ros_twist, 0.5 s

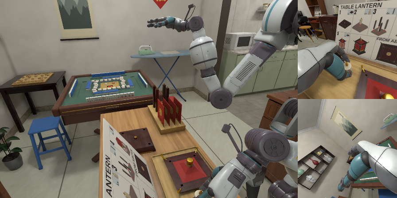R 593 -559 563, 99 0 -10, 1 -100 10, 119, tips 21 -14 152, 30 130 154, 6 130 155. L 658 180 73, 30 -35 -89, -76 -65 -1, 27, tips 22 -34 153, 30 -83 154, 6 -82 154. Camera 888 447 576, -22 -87 -44, -97 26 -3

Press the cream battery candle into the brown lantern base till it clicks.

right_twist: {linear: {x: 0.000, y: 0.000, z: 0.000}, angular: {x: 0.00, y: 0.00, z: 0.00}}
right_gripper: {position: 0.119}
right_thumb: {thumb_x: 0.000, thumb_y: 0.000, thumb_z: 0.000}
right_index: {index_x: 0.000, index_y: 0.000, index_z: 0.000}
right_middle: {middle_x: 0.000, middle_y: 0.000, middle_z: 0.000}
left_twist: {linear: {x: 0.000, y: -0.004, z: 0.039}, angular: {x: 0.00, y: 0.00, z: 0.00}}
left_gripper: {position: 0.012}
left_thumb: {thumb_x: 0.001, thumb_y: -0.008, thumb_z: -0.004}
left_index: {index_x: -0.001, index_y: 0.006, index_z: -0.002}
left_middle: {middle_x: 0.000, middle_y: 0.004, middle_z: -0.001}
